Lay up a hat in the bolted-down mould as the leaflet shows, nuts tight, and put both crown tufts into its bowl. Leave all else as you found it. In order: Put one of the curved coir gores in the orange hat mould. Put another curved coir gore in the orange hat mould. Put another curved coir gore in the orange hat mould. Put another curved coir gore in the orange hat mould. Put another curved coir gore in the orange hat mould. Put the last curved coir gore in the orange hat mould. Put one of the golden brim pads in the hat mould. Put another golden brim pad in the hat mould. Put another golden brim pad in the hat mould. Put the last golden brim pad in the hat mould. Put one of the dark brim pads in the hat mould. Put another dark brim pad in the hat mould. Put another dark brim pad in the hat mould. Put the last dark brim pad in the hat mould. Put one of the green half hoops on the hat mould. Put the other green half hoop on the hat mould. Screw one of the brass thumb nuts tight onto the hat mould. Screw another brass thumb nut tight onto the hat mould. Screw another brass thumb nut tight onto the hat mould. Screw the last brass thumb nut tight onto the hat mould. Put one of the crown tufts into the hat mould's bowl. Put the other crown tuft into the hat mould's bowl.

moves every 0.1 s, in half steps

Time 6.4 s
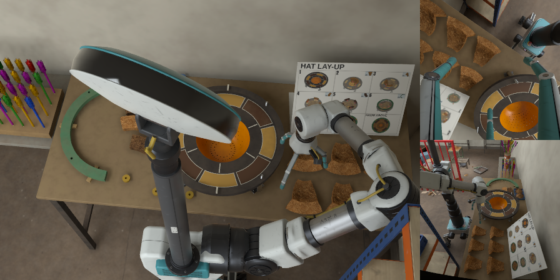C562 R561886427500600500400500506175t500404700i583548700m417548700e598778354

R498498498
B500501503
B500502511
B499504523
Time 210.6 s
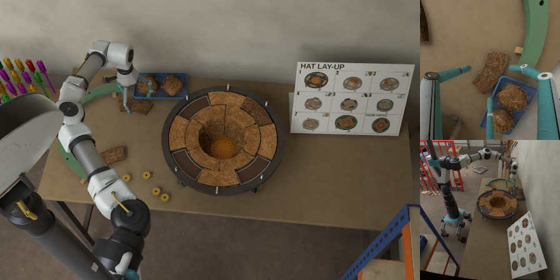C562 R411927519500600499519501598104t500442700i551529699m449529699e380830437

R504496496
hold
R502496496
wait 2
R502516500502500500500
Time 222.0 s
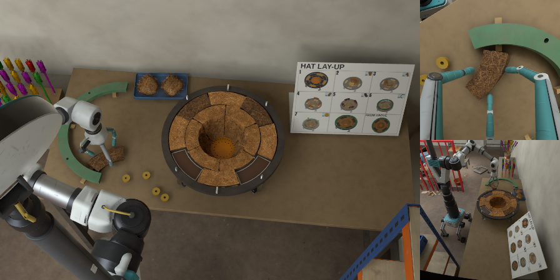C562 R387933461501600500450500587085t500451699i542525700m458525699e347818391

R502516498e503512514
Re505504514
R502500498
Rt500503500i498499500m502498500
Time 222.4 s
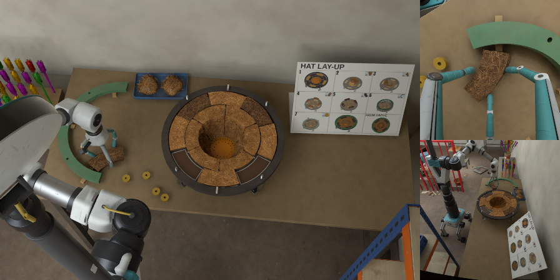C562 R387935461500600500450500587085t500451699i543525700m458524699e347818392

Rt500508500i493496500m507496500
Rt500512500i490494500m510494500
Rt500512500i490494500m510494500
Rt500501500i499499500m501499500
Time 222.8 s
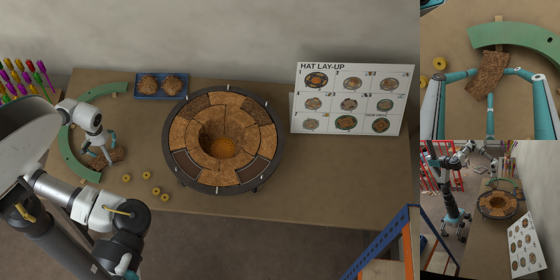C562 R387935461500600500450500587070t500459700i536522700m464522700e347818392

Rt500503499i495496499m505496499
hold
Rt500506499m505495499
hold
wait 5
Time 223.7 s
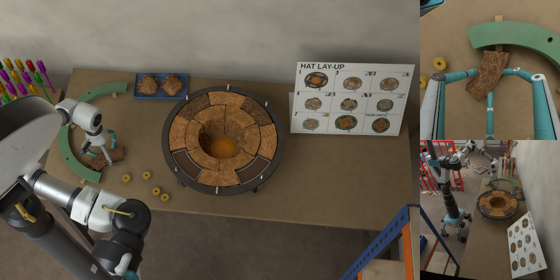C562 R387935461500600500450500587067t500460699i534520699m466520699e347818392

R500478498
R502456496500504500500
R511442493500522500500
R525442490500542500500
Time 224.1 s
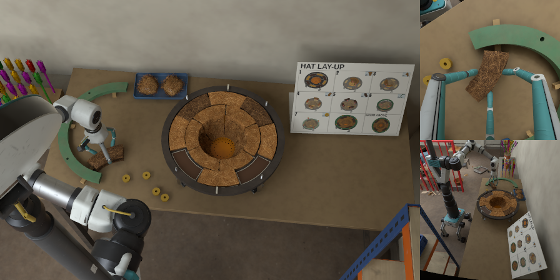C562 R388929460500600500456500590066t500461699i534520699m466520699e347816391

R541446487500566500500
R551450484500584500500
R557450481500594500500
R559450481500598500500
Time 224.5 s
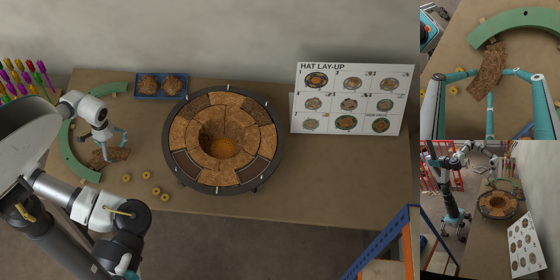C562 R397920458500600500503500600065t500461699i533519699m466520699e348813390

R559452481500600500500e511478515
R559452481500600500500i499498500m503495500e514482519
R559452481500600500500e514482519
R560452479500600500500
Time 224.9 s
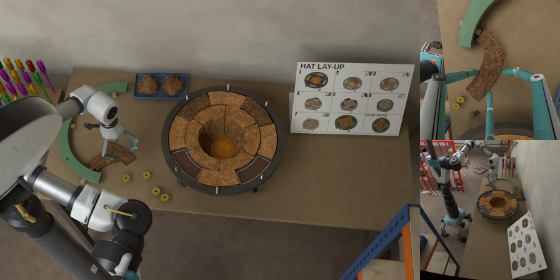C562 R406913455500600500559500581065t500461699i533519699m466519700e350809392

R559452479500600500500
R559452481500600500500
R561452481500600500500e514494527
R561454481500600500500e514496529
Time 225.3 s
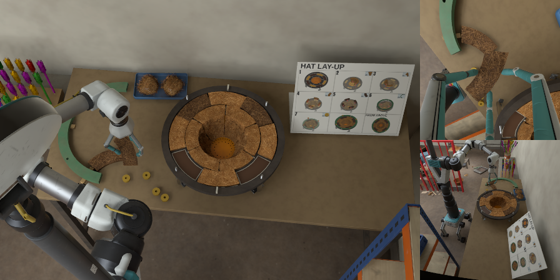C562 R417905453500600500594500534064t500461699i533519699m466518700e351807395

R561456481500600498500e519494531
R560458479500600498500e514500529
R559460479500600500500e515504533
R559462479500600500500m503498499e519508539
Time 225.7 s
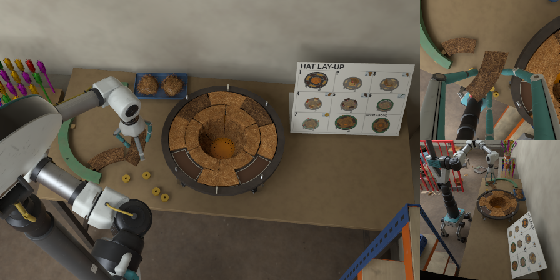C562 R427898450500600500597500476064t500461699i533519699m466518700e354806399

R561466481500600500500e522508542
R561470481500600500500t500505500i497498500m505497499
R559474481500600500500
R559478481500598498500
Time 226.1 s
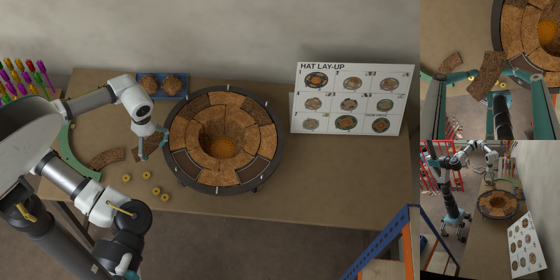C562 R437893447500600500567500426063t500462699i533518700m467519699e357807406

R559482481500600498500
R559488481500600500500e530518552
R560496479500600500500e537518555
R562506479500600500500
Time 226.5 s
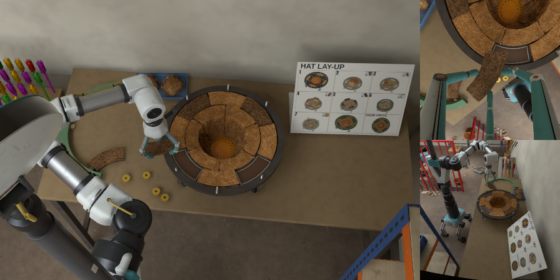C562 R447892444500600500514500401062t500462699i532518700m467519699e362810414

R560518479500600500500t500504499m505495499
R559530479500598500500
R559536481500598500500
R559538481500596498500
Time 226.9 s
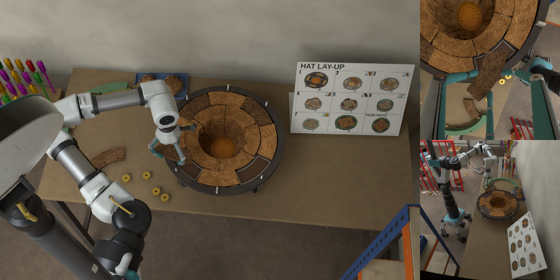C562 R457897441500600500457499410061t500463699i532518700m468518699e368816424

R553534482500584498500
R543528484500568498500
R529518488500548500500
R519510492500530500500
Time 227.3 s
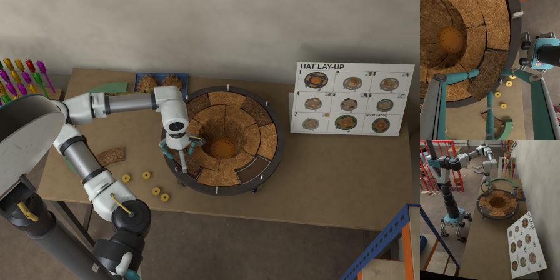C562 R464902439500600499426500433061t500463699i532518700m468518699e375821431

R510504495
hold
hold
hold
R502512496502502500500e502498502
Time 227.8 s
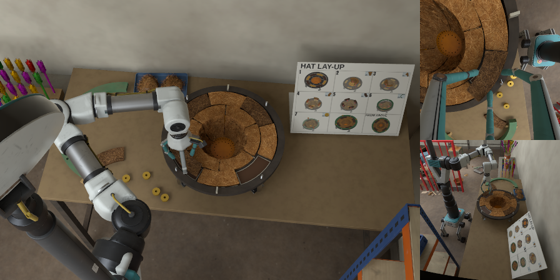C562 R464903439500600499423500436061t500463699i532518700m468518699e376821432

R502526496e504500504
R500530494e508508505
R500526496
R500522496
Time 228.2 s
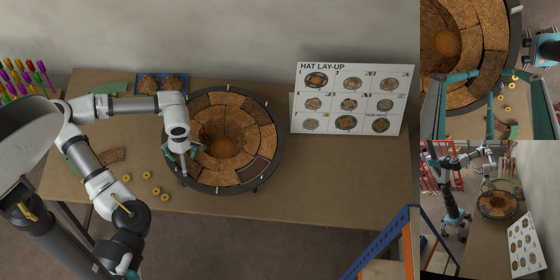C562 R464908439500600500422500437060t500463699i532518700m468518699e376822433

R502518496t500503500i499500500m503497500
Rt500501500m501499500
R502504500t500499500i501500500m500501500
R502500500t500499500i502501501m499501501
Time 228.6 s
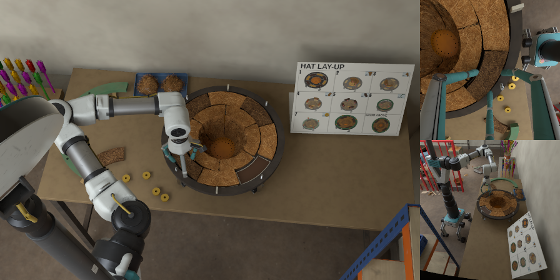C562 R464909439500600500422500437061t500462699i531518699m467518699e376822433

R500498500t500498500i503501501m498501501
Rt500498500i504502501m497502501
Rt500494500i508504500m493504500
Rt500493500i511506500m491505500
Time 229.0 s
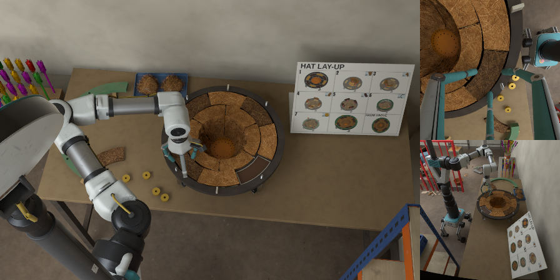C562 R464909439500600500422500437071t500457699i536520699m464521699e376822433

Rt500495500i510506500m491505500
R502498496i508505500m493504500
hold
R500486498502496500500t500497500i505503500m495503500
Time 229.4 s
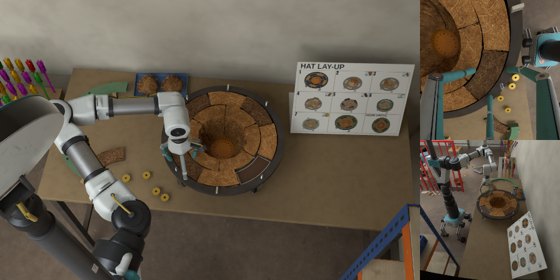C562 R464909439500600500423500437086t500454699i545526699m456525699e376822433

R496466498502490500500
R484454501500472500500i498499500m500500501
R464460507500446500500i496498500m503498500
R449474512500420500500
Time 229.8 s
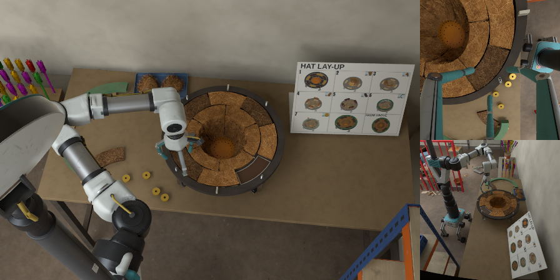C562 R461903440500600500437500422087t500451699i544525699m456525699e373820430

R435484517500402500500m502499500
R429488518500392500500
R427492520500388500500
R427494518500388500500e455482441
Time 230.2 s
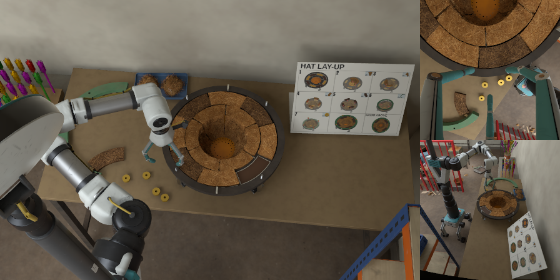C562 R448901443500600500495500400086t500451699i543525699m457525699e364817420

R427498518500388502500
R427500518500388502500
R427504520502388500500
R427508520502388500500
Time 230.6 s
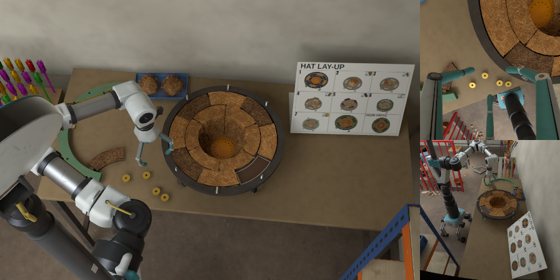C562 R436902447500600500558500418086t500451699i543525699m457525699e357815409

R427510520500388500500e472492450
R429512520500388500500
R429512520500388500500
R429516518500388502500
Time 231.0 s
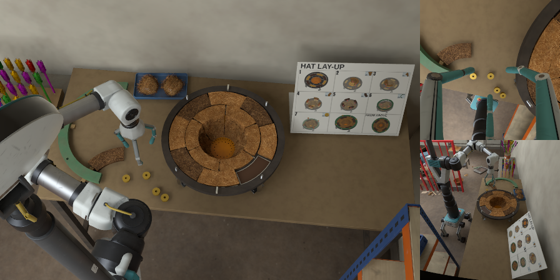C562 R423904451500600500596500472086t500451699i543525699m457525699e352813400

R429520518500388502500
R431522518502388500500e485498469
R433524517502388500500
R435526517502388500500
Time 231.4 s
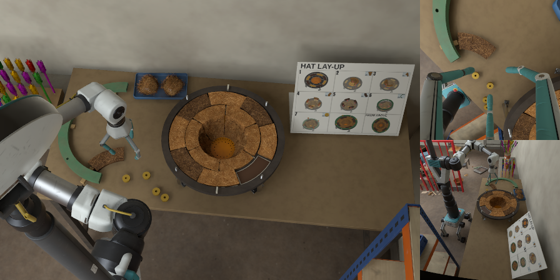C562 R411908454500600500593500537086t500451699i543525699m457525699e349813393

R437530515500388500500
R439536517500388500500
R439540515500386500500e493514491
R441542515500386502500e496512496
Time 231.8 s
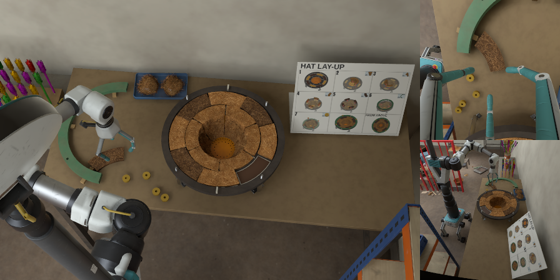C562 R400915457500600500550500587086t500451699i543525699m457525699e347815389

R441542515500388502500e496516498
R443544515502390500500e496520498
R445544515502394500500
R451538512502404500500
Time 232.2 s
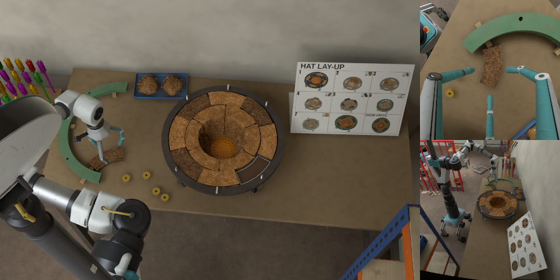C562 R390923460500600500488500599086t500451699i543525699m457525699e346818388

R461530509500420500500
R472522506500442500500
R482512503500464500500
R492506501500482502500
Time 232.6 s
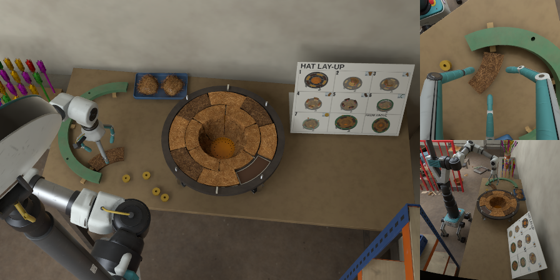C562 R385927461500600500456500590086t500451699i543525699m457525699e345821387

hold
hold
hold
R506514500502502500500
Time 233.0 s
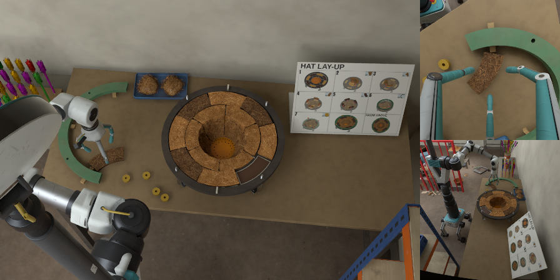C562 R385927461499600500454500589086t500451699i543525699m457525699e345821388

R510530501500504498500
R510540501500504498500
R506538500e504526520
R504534498
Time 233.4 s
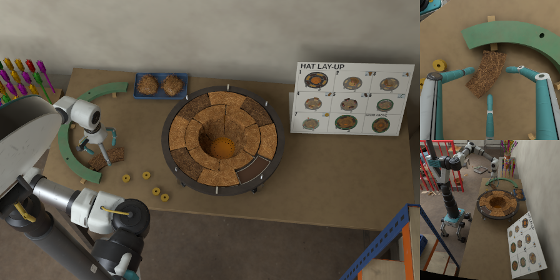C562 R386934462500600500456500590086t500451699i543525699m457525699e345825389

R502528498
R502518498
hold
hold
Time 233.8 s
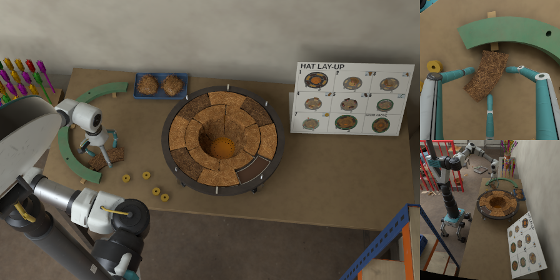C562 R386937462500600500456500590086t500451699i543525699m457525699e345827390

Rt500503500i498498500m502499500
Rt500509500i493496500m507496500
Rt500512500i490494500m510494500
Rt500512500i490494500m510494500
Rt500501500i499499500m501499500
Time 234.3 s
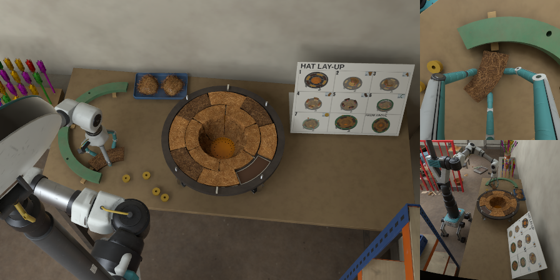C562 R387937462500600500456500590070t500459700i536522700m464521700e345827390

Rt500503499i496496499m504497499
hold
Rt500506499i495496499m505496499
Rm503496500
hold
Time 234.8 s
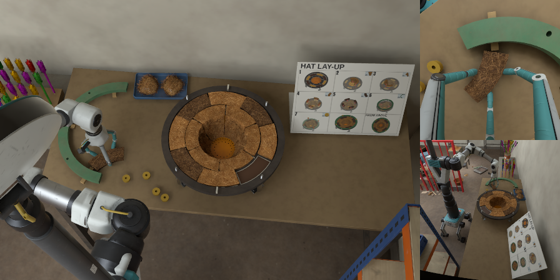C562 R386937462500600500456500590068t500460699i535521699m465521699e345827390

hold
hold
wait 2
R502476498
R506454498500504500500i498496500m504497499
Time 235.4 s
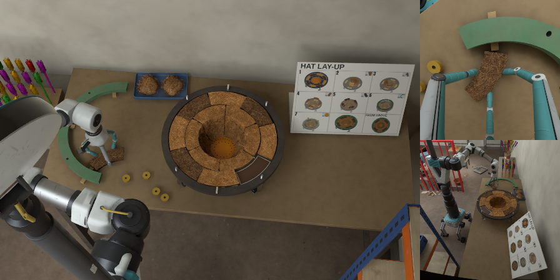C562 R387937462500600500456500590067t500461699i535520699m465520700e345826390

R522434494500516500500
R543426488500530500500
R577416482500552500500e516452519
R602406476500570502500
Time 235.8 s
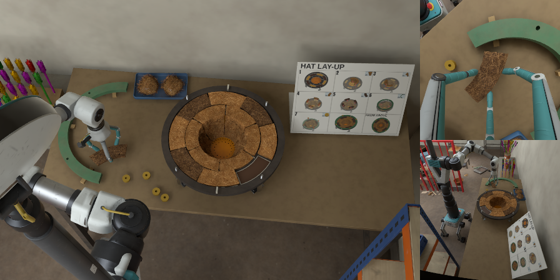C562 R393925461500600500470500595066t500461699i535519699m466520699e346820390

R622398470500582502500
R630398467500588500500
R636406467500592500500i497499500m502497500e539454555
R642418466500594500500e548458568
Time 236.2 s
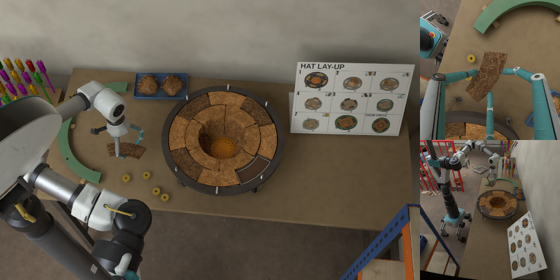C562 R414908456500600501520499598065t500461699i535519699m466519699e351810397

R652434464498594500500
R657448461498594500500
R659462461498594498500t500505500i496497499m505496499
R661476461500594498500
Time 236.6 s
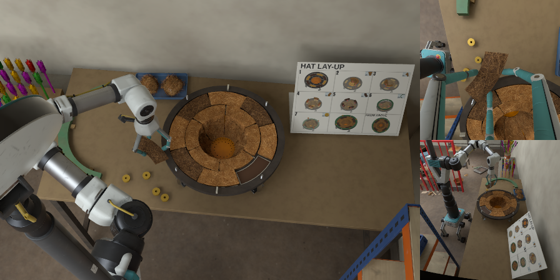C562 R440899451499600500570500572065t500462699i534519699m466519699e362805412

R663488461500594498500e610508617
R665498460500592500500
R665506460500590500500
R665510460500588500500
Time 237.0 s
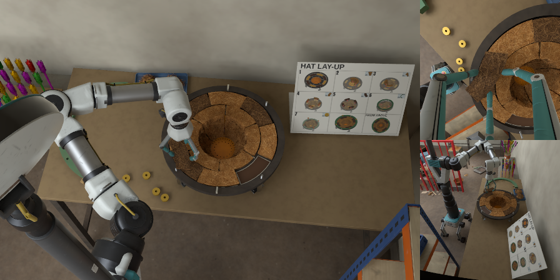C562 R468898445499600500597501524063t500462699i533519699m467519699e382806433

R665510460500588498500
R665510460500590498500
R663510459500590498500
R661510459500588498500
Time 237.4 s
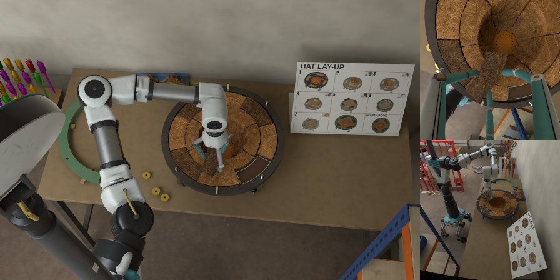C562 R496900439499600500596501472062t500463699i533519699m467519699e409812448

R655510461500584500500
R642508464500576500500
R612506471500560498500
R581504479502544498500i499498500
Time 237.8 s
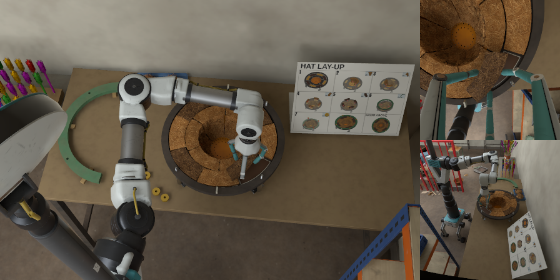C562 R521902434499600500573501432062t500463699i532518699m467518699e435820453

R549502486502528498500
R529500490502516498500
R514498495500508498500
hold
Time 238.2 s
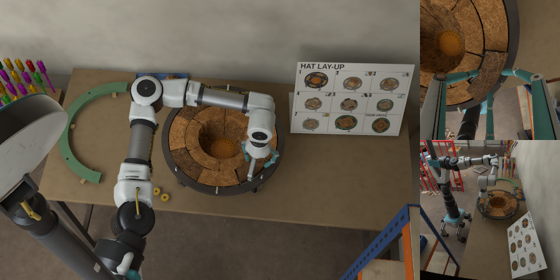C562 R528903432500600500564500423062t500463699i533518699m467518699e442822454

hold
R500498498
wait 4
R498500496
hold
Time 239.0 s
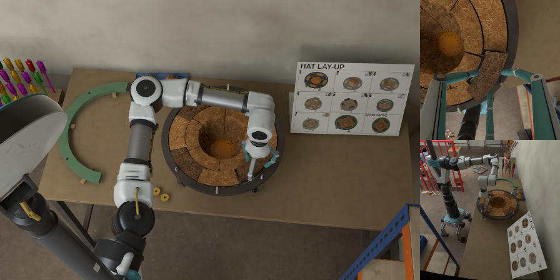C562 R528903432500600500563500423062t500463699i533518699m467518699e441822454

hold
R500498498
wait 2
R502510500
R502524500500500502500
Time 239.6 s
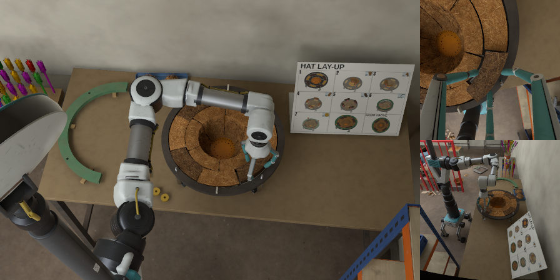C562 R528904432500600500563500423062t500463699i533518699m467518699e441822454

R502530500
R500526498
R500520498
R500516498i499499500m502497500
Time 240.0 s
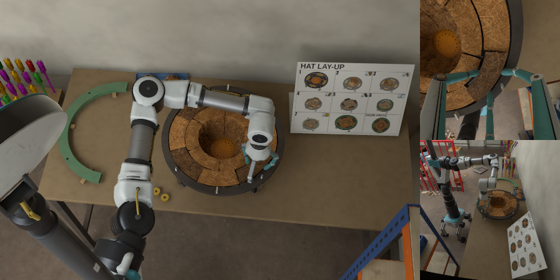C562 R528909433499600500563500423062t500463699i533518699m467518699e442823454

Rt500501500i499500500m501499500
R500502498t500499500i501501500m500501500
R500498498t500499500m499501500
R500496498502500500500t500498500i502502500m498501500
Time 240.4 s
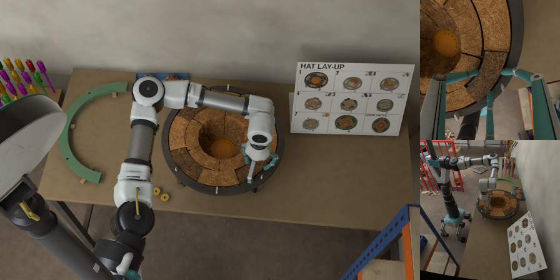C562 R528909433499600500563500423063t500461699i533518699m467519699e442823454

Rt500498500i503502500m497502501
Rt500494500i506504500m493504501
Rt500494500i508506501m492505501
Ri505504501m492505500
